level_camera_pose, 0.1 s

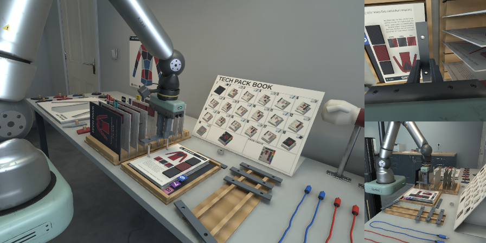R -42 254 606, -7 100 5, -74 -8 67, 19. Camera 349, 3 33 95, 100 -8 0
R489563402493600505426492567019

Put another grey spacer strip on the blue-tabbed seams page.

R489565402493600505426492567000
